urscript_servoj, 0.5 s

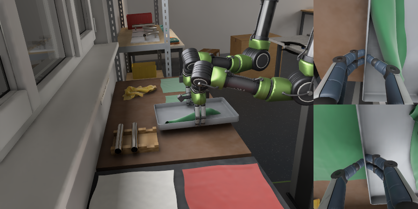R joints -18 5 100 -41 -113 -86, 473 -164 855, 0 0 -100, -1 100 0, 0, tips 0 -9 144, 12 5 146, -12 6 146. L joints -14 4 101 39 -92 110, 473 52 854, 0 -1 -100, 0 -100 1, 0, tips 0 7 144, 12 -8 147, -12 -7 146. Torso joints 656. Base. Camera 670 1051 1370, -3 -92 -39, -100 6 -7
servoj([-0.3158, 0.0855, 1.7460, -0.7230, -1.9657, -1.5049]) # right
rq_move(255) # right
set_thumb([0.000, -0.009, 0.144]) # right
set_index([0.012, 0.005, 0.146]) # right
set_middle([-0.012, 0.006, 0.146]) # right
servoj([-0.2447, 0.0617, 1.7705, 0.6783, -1.6118, 1.9204]) # left
rq_move(255) # left
set_thumb([0.000, 0.007, 0.144]) # left
set_index([0.012, -0.008, 0.147]) # left
set_middle([-0.012, -0.007, 0.146]) # left
set_torso([0.656])
set_base([0.000, 0.000, 0.0000])

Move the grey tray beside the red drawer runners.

servoj([-0.3166, 0.0850, 1.7471, -0.7241, -1.9662, -1.5049]) # right
set_thumb([0.000, 0.011, 0.133]) # right
set_index([0.012, -0.011, 0.138]) # right
set_middle([-0.012, -0.010, 0.138]) # right
servoj([-0.2446, 0.0613, 1.7732, 0.6799, -1.6121, 1.9219]) # left
rq_move(254) # left
set_thumb([0.000, -0.013, 0.132]) # left
set_index([0.012, 0.007, 0.140]) # left
set_middle([-0.012, 0.009, 0.138]) # left
set_base([0.000, 0.019, 0.0000])
